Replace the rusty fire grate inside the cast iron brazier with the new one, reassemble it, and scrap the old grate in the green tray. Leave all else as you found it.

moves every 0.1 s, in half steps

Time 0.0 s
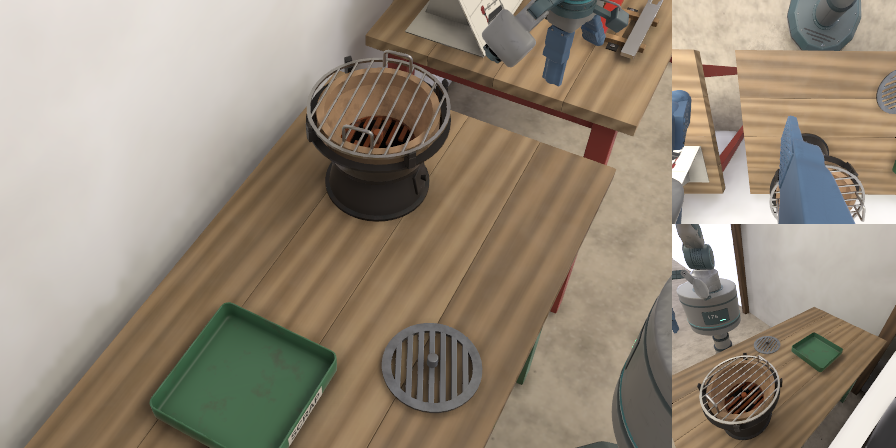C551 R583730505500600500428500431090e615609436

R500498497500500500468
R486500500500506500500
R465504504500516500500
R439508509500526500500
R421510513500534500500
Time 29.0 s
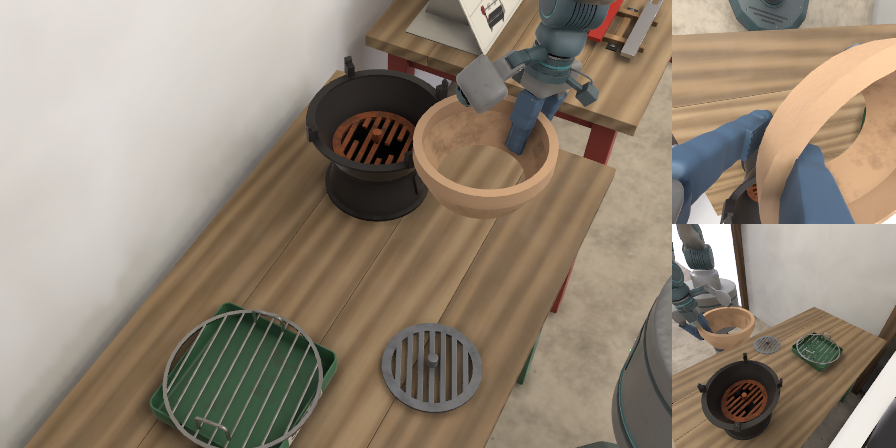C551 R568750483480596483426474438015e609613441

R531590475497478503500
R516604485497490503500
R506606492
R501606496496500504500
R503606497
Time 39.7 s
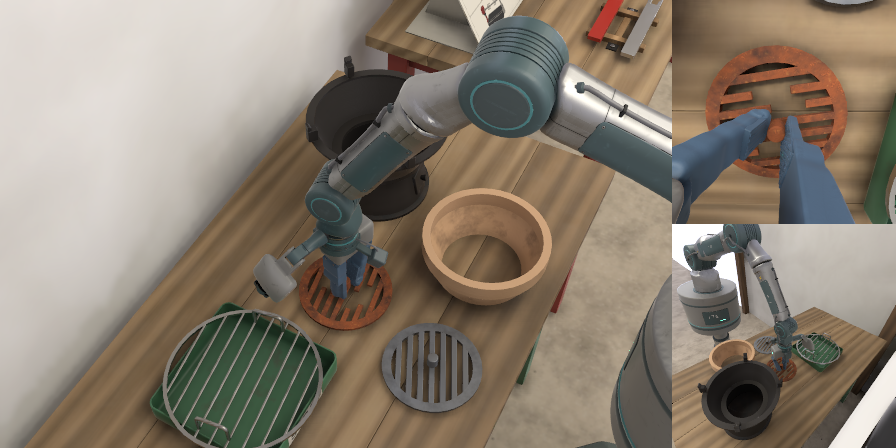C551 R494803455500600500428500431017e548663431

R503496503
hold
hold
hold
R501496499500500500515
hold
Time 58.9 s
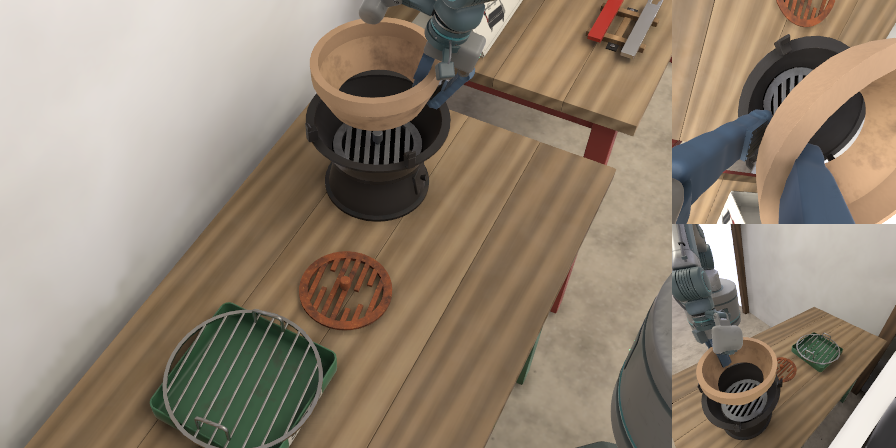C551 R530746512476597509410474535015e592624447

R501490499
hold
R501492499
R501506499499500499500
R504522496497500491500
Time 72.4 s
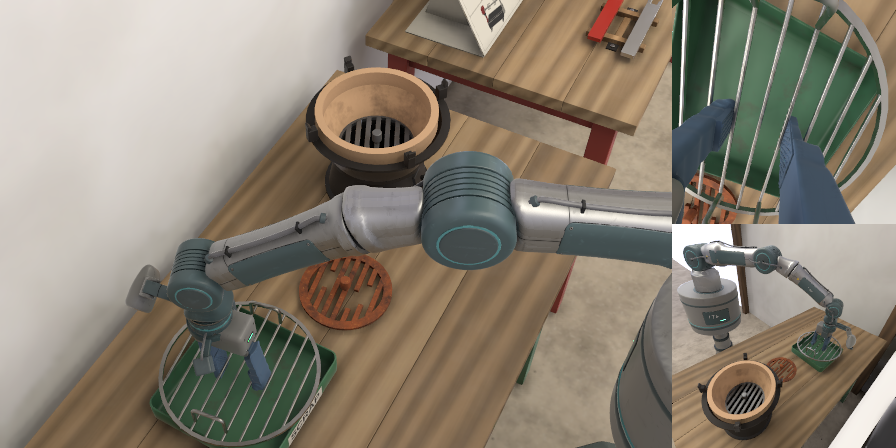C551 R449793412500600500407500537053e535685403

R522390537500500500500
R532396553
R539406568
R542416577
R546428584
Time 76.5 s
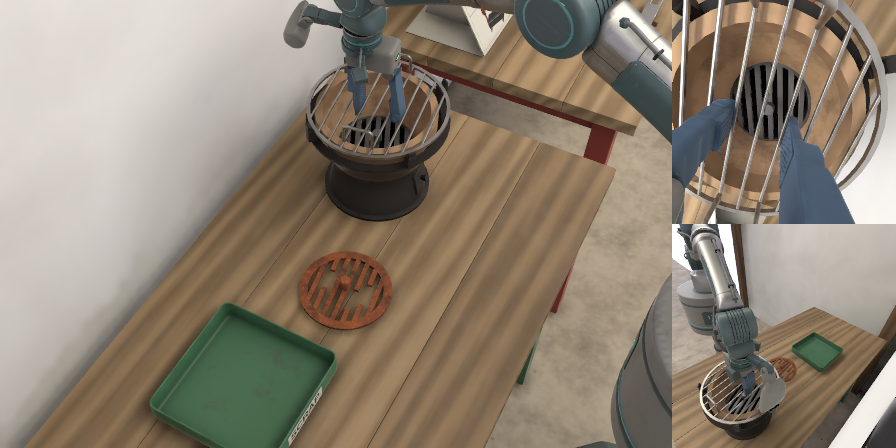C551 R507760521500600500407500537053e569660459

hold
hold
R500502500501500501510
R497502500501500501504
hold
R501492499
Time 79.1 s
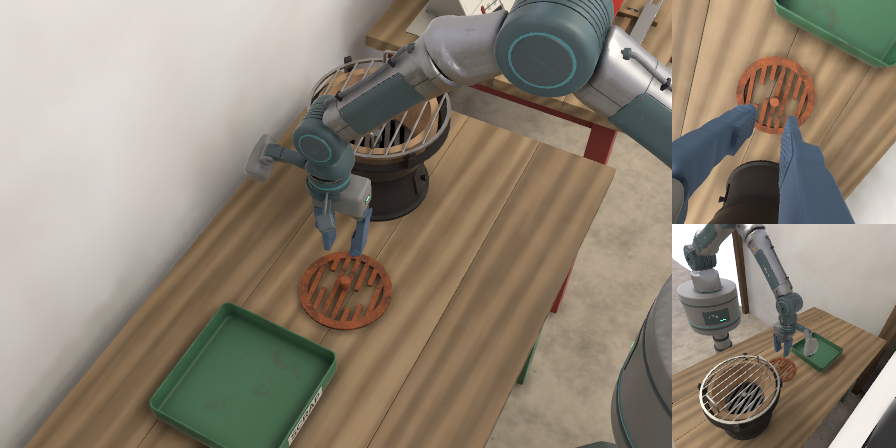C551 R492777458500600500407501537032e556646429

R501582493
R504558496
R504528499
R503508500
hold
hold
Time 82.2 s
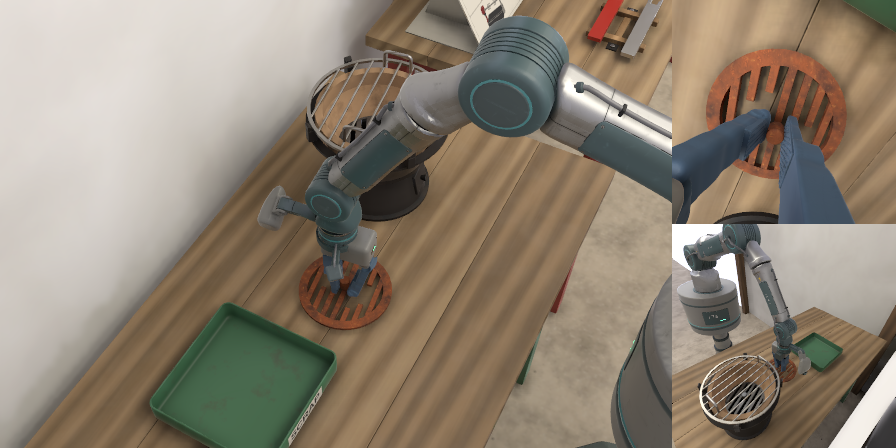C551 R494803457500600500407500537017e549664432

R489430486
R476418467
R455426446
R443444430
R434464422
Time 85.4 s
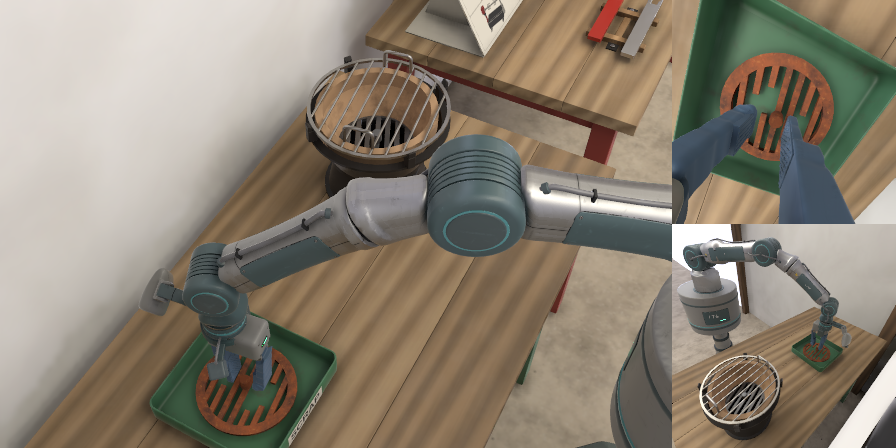C551 R454791410499600500407499537032e537678402

R542406495
R555414493
R562428492
R555448493
R542464495
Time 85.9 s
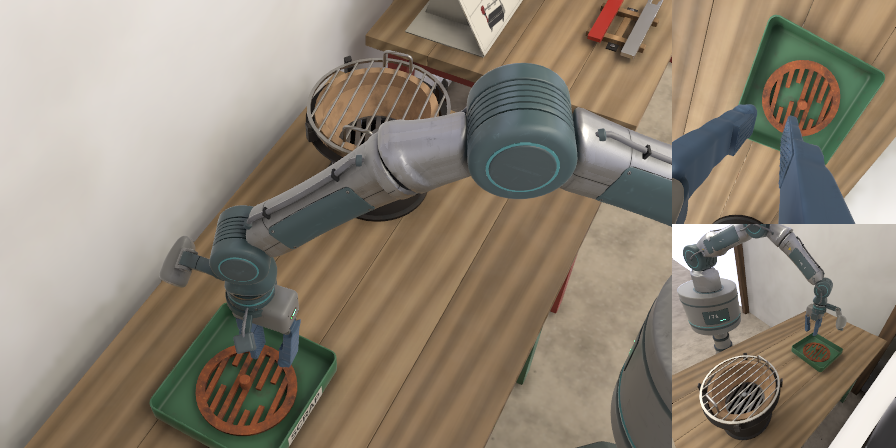C551 R466772408499600500407499537032e545653401

R523482497
hold
R503498500
hold
hold
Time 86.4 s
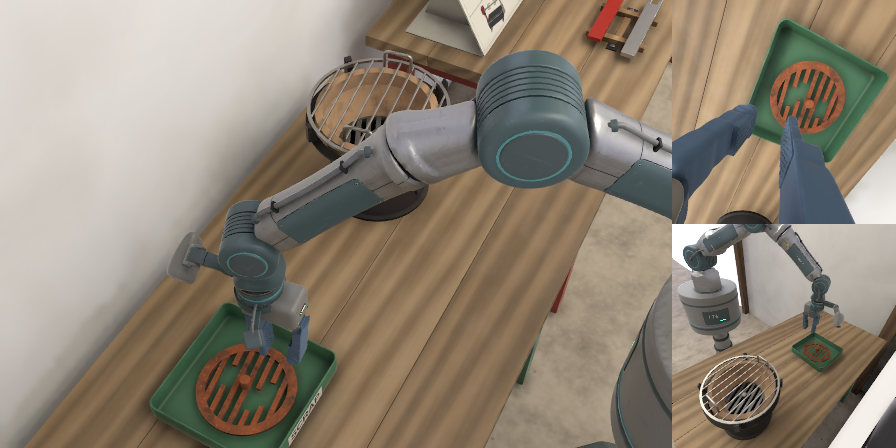C551 R469770408500600500407500537032e547650401

hold
hold
hold
hold
hold
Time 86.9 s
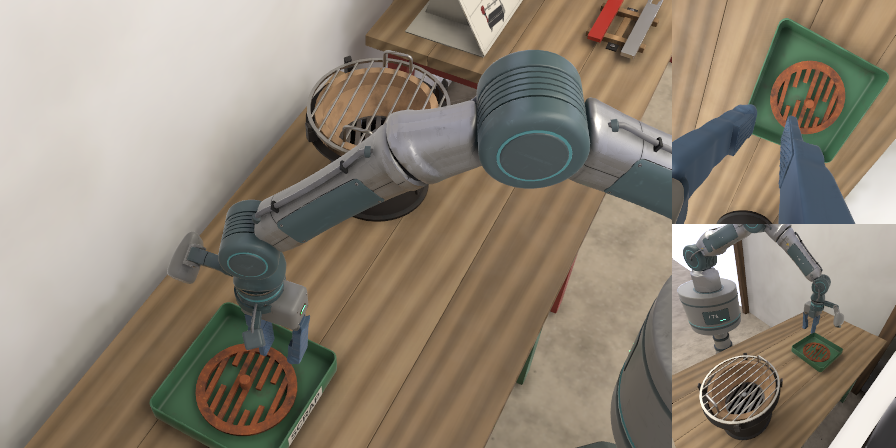C551 R469770408500600500407500537032e547650401

hold
hold
hold
hold
hold
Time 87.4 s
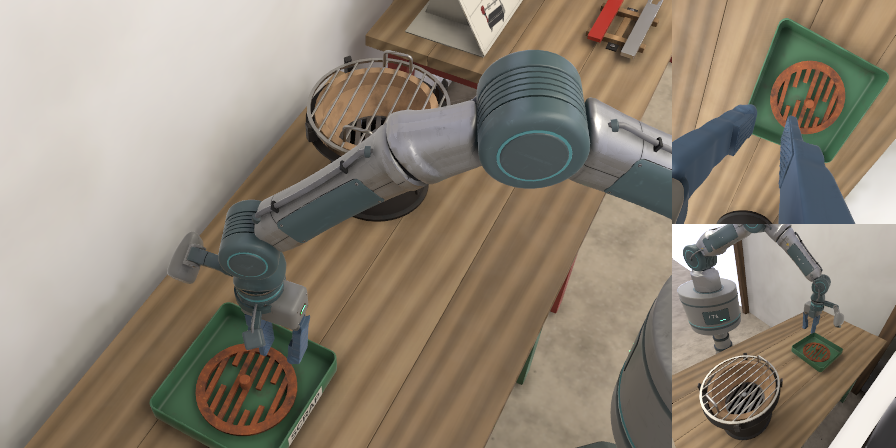C551 R469770408500600500407500537032e547650401

done
